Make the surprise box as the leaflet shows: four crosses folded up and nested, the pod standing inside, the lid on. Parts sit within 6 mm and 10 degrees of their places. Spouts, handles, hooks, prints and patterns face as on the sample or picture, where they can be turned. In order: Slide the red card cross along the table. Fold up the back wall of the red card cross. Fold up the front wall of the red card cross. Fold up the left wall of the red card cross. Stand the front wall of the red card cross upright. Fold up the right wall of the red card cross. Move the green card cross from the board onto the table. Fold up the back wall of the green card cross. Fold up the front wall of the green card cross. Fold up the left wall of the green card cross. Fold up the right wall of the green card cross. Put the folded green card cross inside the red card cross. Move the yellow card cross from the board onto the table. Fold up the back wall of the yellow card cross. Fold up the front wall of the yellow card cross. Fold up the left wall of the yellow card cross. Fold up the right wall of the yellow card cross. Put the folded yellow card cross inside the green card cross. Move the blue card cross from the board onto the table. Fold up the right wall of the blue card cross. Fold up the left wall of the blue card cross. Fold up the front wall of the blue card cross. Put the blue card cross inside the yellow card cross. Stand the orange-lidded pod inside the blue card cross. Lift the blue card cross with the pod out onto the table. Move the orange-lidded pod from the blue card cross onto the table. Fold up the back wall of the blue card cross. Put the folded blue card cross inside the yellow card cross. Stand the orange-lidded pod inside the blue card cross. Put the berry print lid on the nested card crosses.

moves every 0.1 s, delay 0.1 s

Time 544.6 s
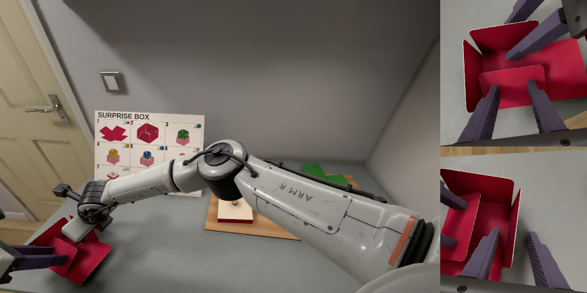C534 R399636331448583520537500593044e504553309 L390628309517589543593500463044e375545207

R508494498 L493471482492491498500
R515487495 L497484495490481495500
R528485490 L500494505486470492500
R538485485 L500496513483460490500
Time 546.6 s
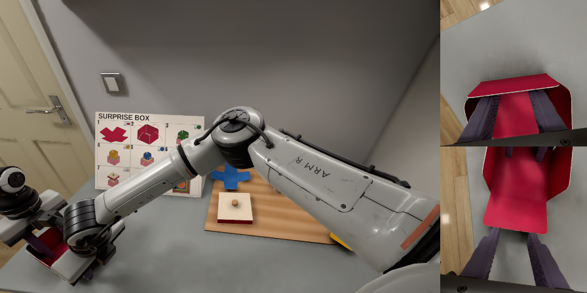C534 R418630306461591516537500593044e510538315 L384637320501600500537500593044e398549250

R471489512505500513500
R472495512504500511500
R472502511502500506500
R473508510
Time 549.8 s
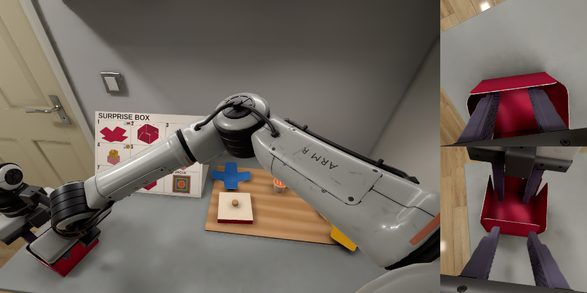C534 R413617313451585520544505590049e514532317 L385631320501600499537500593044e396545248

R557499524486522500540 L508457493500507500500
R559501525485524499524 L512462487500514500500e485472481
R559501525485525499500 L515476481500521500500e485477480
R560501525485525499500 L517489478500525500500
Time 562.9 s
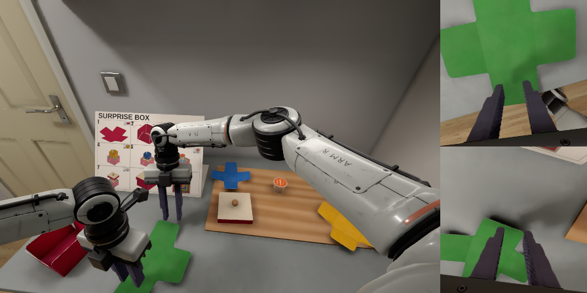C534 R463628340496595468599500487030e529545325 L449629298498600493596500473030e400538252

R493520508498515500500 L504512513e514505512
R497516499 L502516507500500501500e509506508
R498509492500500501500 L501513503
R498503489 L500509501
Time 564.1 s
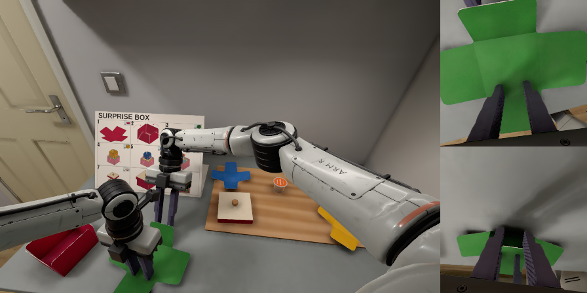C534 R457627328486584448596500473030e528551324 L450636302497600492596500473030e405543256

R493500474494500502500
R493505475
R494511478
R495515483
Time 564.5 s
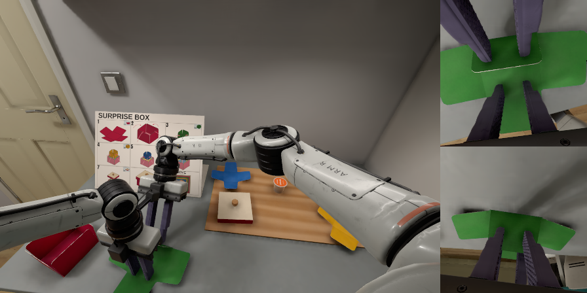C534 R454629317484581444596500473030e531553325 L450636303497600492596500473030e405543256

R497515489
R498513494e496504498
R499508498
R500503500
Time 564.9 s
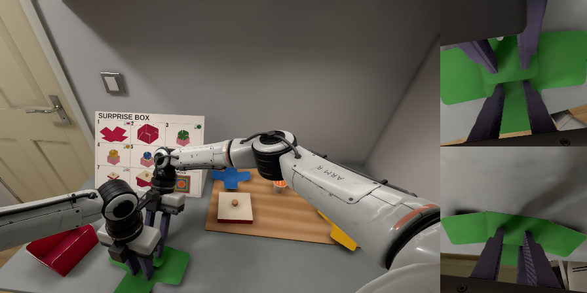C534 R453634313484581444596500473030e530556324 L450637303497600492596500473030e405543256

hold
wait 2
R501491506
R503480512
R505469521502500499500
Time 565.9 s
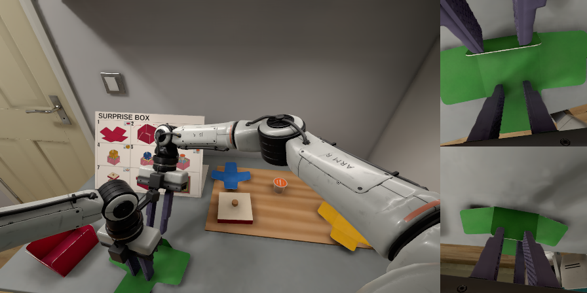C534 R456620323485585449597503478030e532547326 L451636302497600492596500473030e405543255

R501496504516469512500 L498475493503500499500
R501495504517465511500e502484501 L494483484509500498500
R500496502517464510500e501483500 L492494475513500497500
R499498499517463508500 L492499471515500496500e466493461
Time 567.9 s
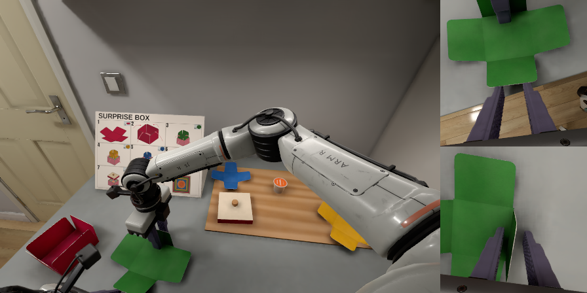C534 R456637325500600500526500596030e527543325 L447629291511590543596500474030e380543224

L507493527508500498500
L507499527505500499500
L507506526
L506512523
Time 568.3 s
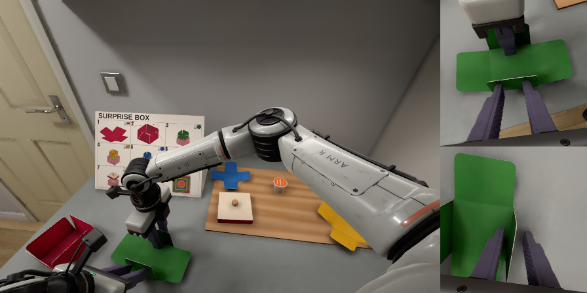C534 R456637324500600500526500597030e527543325 L451627303514585551596500474030e383546230

L505516519e510508516
L503516512e507506511
L501513505
L500508501
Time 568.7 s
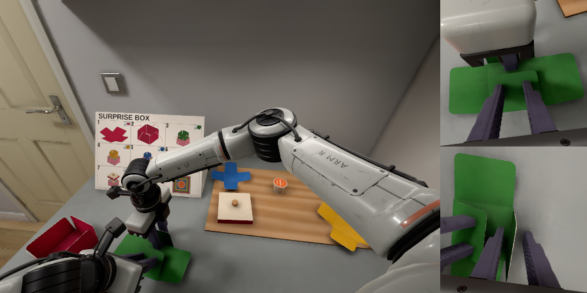C534 R456637324500600500526500597030e527544324 L453633309514585551596500474030e386548235

hold
hold
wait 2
L498492495
L496481488499500500500
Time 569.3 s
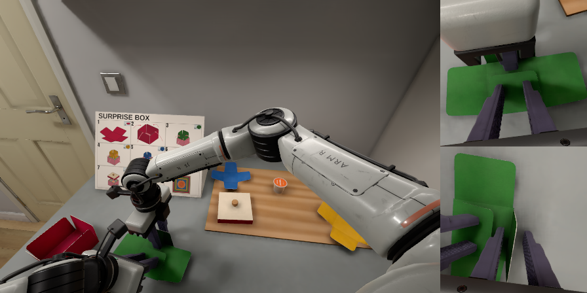C534 R456637325500600500526500597030e527544325 L453634310514584552596500474030e386549235

L494468480497500501500
R500501500 L493464473494499500500
R500495499 L494474475492493495500
R500486499 L493487481490486490500
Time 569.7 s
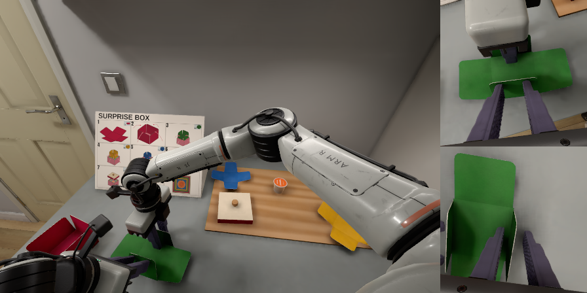C534 R456637324500600500526500597030e527543325 L450621300513587547597498476030e381539227

R499475499e502493502 L487495493486477484500e495494488
R500469498499500501500 L480500504482469480500
R500467498498500502500e507478502 L476505516479466480500
R501468495497500502500 L474510524478466482500
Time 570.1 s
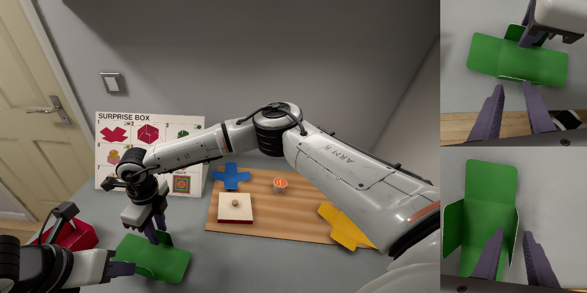C534 R456626324499600499526501596030e530537326 L443620299521592532594472518030e380539224

R507478485498500499500 L473510528476465486500
R512490476499500495500 L473510528474465490500
R512498475500500494500 L475509526475468493500e524506539
R511503476500500494500 L476509524478471495500e527505538
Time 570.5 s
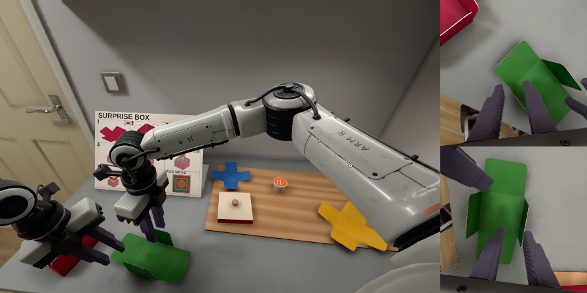C534 R460617316502600497526502596030e531532325 L431623311529595509564474573030e388543238

R509510481500500495500 L479512522481474497500
R506521489500500497500 L484520518483477499500
R502530495500500498500 L490525513487482500500
R500532499 L496522506494491501500
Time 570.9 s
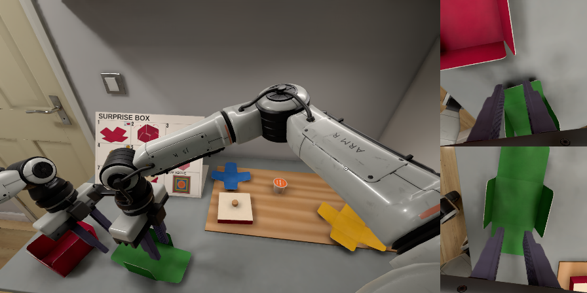C534 R463624309508600498526500596030e527535324 L424631319533594492531497595030e402550253

R500528500 L501515500
R500520499 L507507498
R500513500 L508502498
R500510500 L505500499
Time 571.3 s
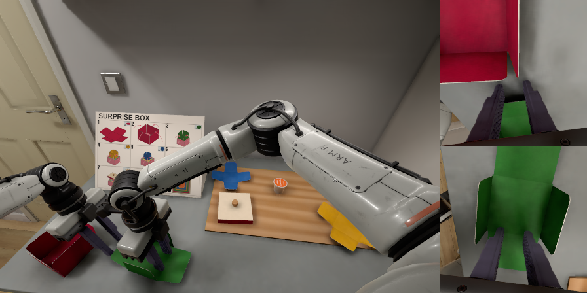C534 R463635309508600498526500596030e526541324 L426636319533594491527500596030e403552253

R500507500 L503496500500500498500
L505488499499500495500
L511484497498500491500
L520484495497500487500
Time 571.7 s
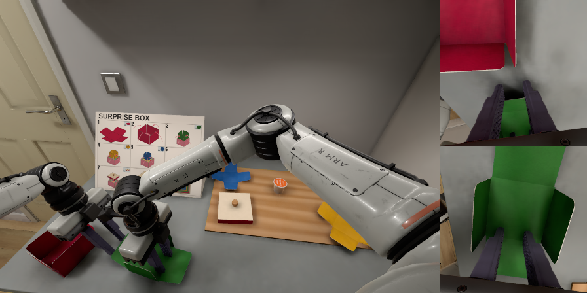C534 R463637309508600498526500596030e526542324 L428634319536593490526500596030e402552253

L526487493496500486500
L528490493496500487500
L528495493497500490500
L527501493e497502498
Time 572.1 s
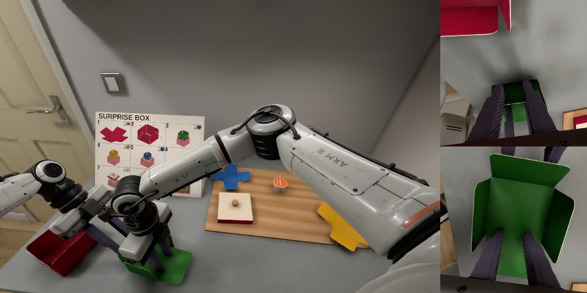C534 R463637309508600498526500596030e526542324 L440627316555582485526500597030e403555252

L525507493
L520512494
L515516496
L509515498
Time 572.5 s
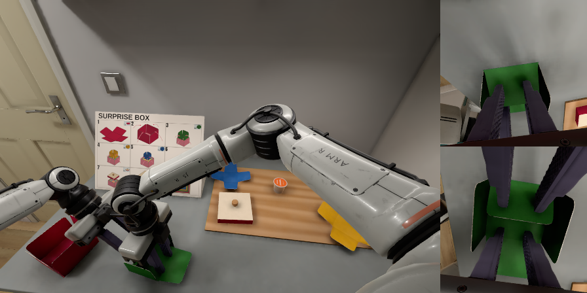C534 R463637309508600498526500596030e526542324 L450631313556581485526500596030e402557251

L505511499
L501506499
L500503500
hold
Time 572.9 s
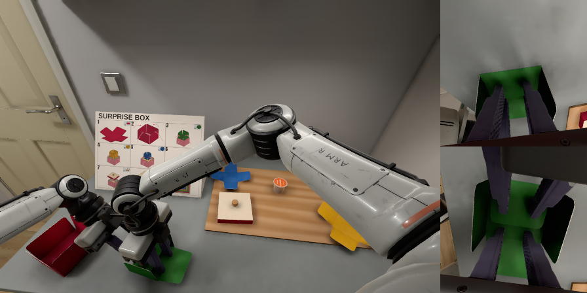C534 R463637309508600498526500596030e526542324 L452634313557581485526500596030e403558252

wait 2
L495493501
L488482503
L479469506501500503500
R500501500 L474464507501500506500e493473499
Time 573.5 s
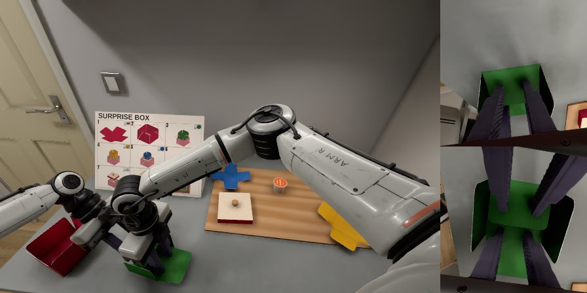C534 R463637309508600498526500596030e526542324 L448629313556581485526500597030e401554251

R500492500 L479473506502500508500e494474499
R502482500500500501500 L489487503503500511500
R513478498502500506500 L499494500505500517500
R525480494504500512500 L506495498506500522500
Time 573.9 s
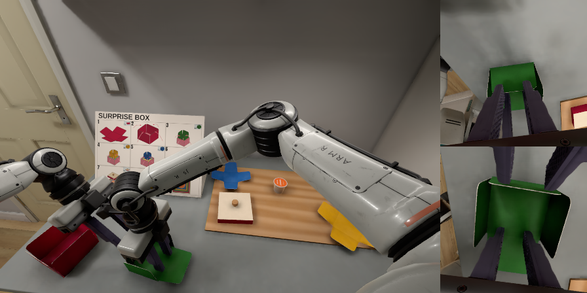C534 R464632309506600498527500596030e531537326 L441619315543590489526500597030e398543250

R536489492505500518500 L514498496506500524500
R541500490505500520500 L519503496505500523500
R536510489504500519500 L515515497504500517500
R526516490503499515500 L507527498503500510500e513499510
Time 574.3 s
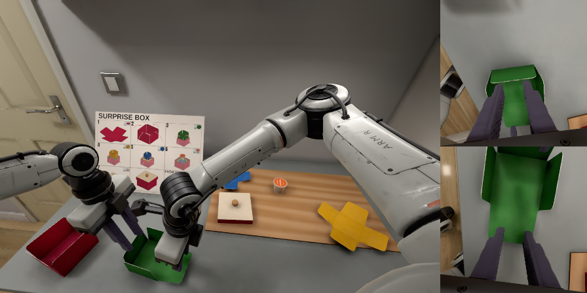C534 R479629305479598507527499596030e560536330 L447619314510600498526500596030e403534254

R512517494502499508500e525514499 L500533499501500504500
R500514499e502508501 L496532501
R492509502500500500500e491504502 L496525501
R489503503 L497516501
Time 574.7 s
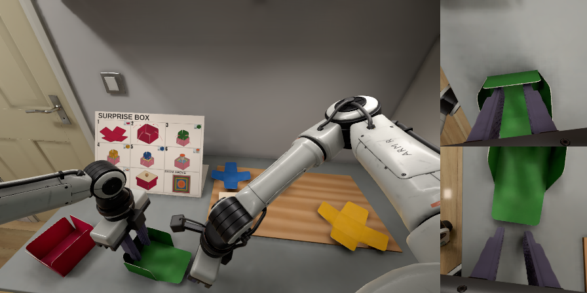C534 R484635303468594509526500596030e565541330 L447633314503600499526500596030e406538256

R493500502 L497510501
R497498501500500501500 L497508500
R494491502501500505500 L498505500
R488484504503500510500
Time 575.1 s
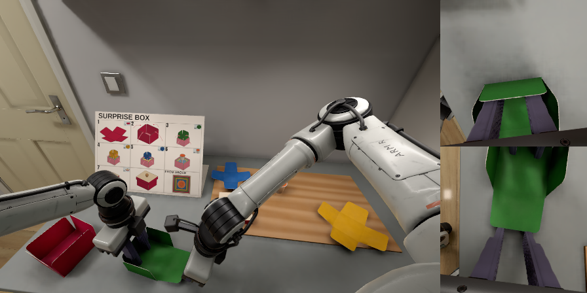C534 R481635304467594509526500596031e565541330 L446637314504600499526500596030e405540256

R479483506504500514500
R473486507504500516500
R472490508504500515500
R473494508503500512500
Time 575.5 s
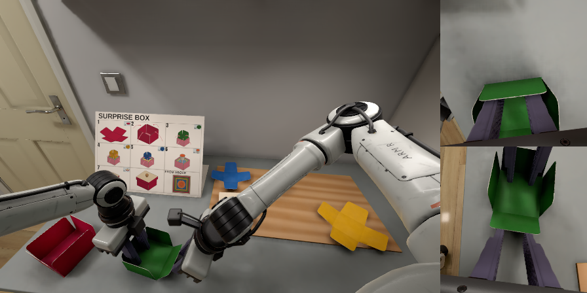C534 R471628307448584514526500596030e569545329 L445637315503600500526500596030e405540256

R473499508502500507500
R474505507501500503500
R477510506
R483514505
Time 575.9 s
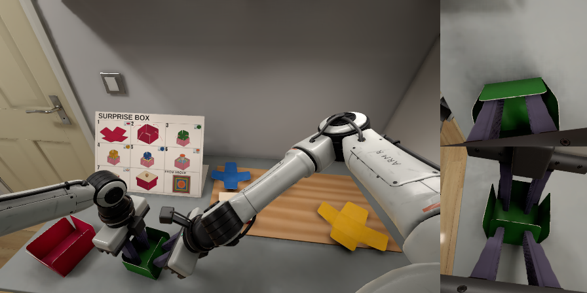C534 R461628310441579516526500596030e564548329 L445637315503600500526500596030e406540256

R490515503
R495513501
R498508501
hold
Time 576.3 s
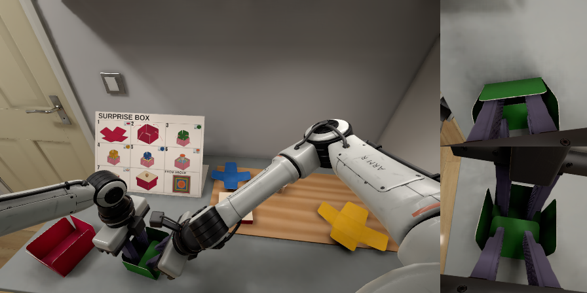C534 R455634311440579516526500596030e559553329 L445637315503600500526500596030e406540256

hold
R501497500500500502500 L502495499
R501494500501500503500 L504486498
R501495500 L506472499
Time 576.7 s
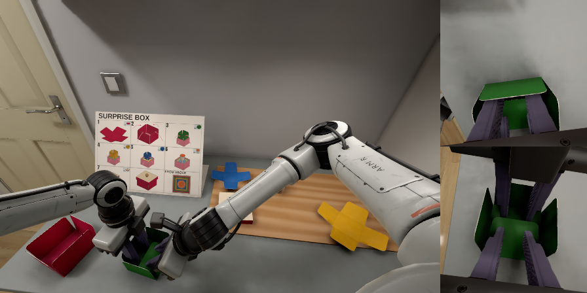C534 R456633311439578516527500596030e561553329 L446635314503600499526500596030e405539256

R500497500500500501500 L508465498499500497500
R500500500 L515467496498500491500
L521474494496500486500
L519483495496500487500
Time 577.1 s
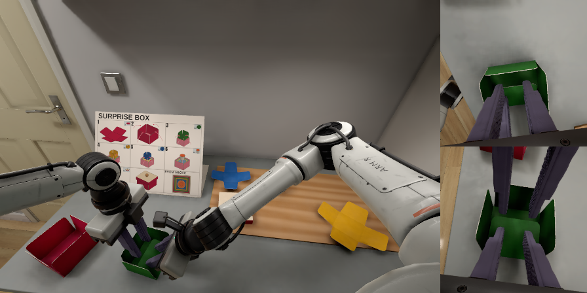C534 R456632311438577517526500596030e561553329 L450623313510600498526499596030e403535254

L513491497497500491540
L507496499499500496540
L502499499500500499540
L500500499500500500540
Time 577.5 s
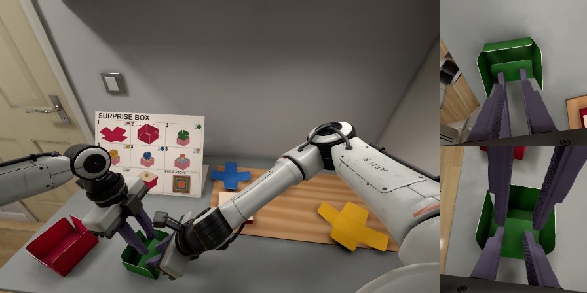C534 R456632311438577517526500596030e561553329 L456617311523597494526500596037e401536253

L499500500500500500540
L500500500500500500540
L500500500500500500540
L500500500500500500524
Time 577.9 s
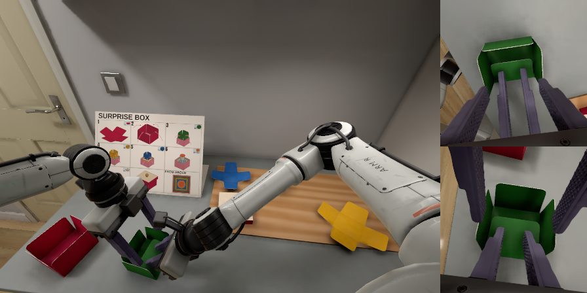C534 R456632311438577517526500596030e561553329 L456617311523597494526500596100e401536253

hold
hold
L500502500
L500509500e502501502
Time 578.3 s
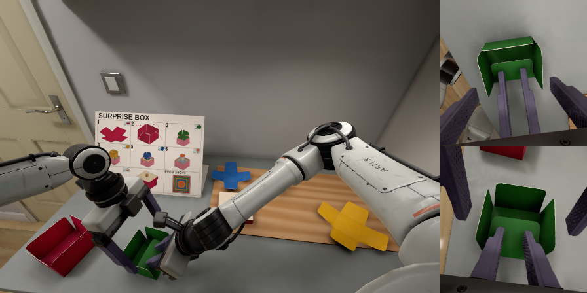C534 R456632311438577517526500596030e561553329 L456618311523597494526500597114e401536253

L500515500
L500514500
L500510500
L500505500
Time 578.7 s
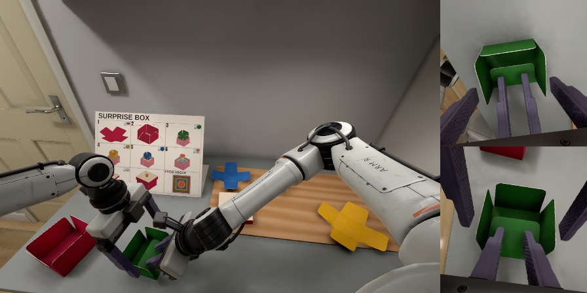C534 R456632311438577517526500596030e561553329 L456623311523597494526500596114e402538253

hold
L500500500
L500500500500500500460
L500500500500500500460
L500500500500500500460
hold
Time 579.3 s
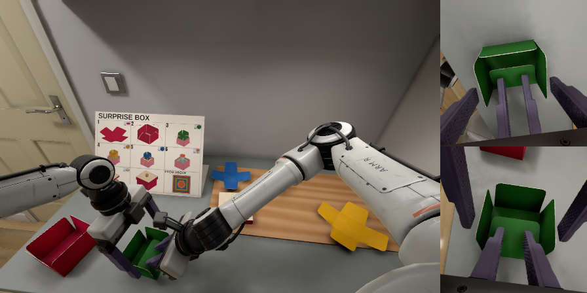C534 R456632311438577517526500596030e561553329 L456624311523597494526500596107e402539253

L500500500500500500464
hold
hold
hold
R502497499
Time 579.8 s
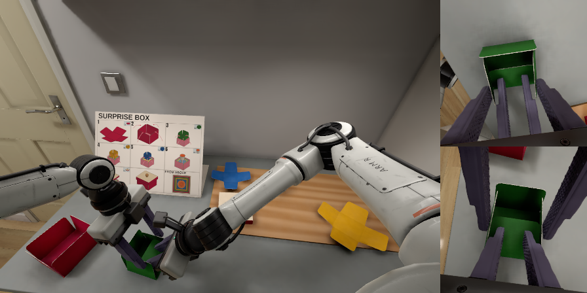C534 R456632311438577517526500596030e561553329 L456624311523597494526500596071e402539253

R506492498 L500500500500500500497
R517482496500500498500 L500500500500500500509
R528474493499500496500e521473501 L500500500500500500497
R534472491499500496500e524471498
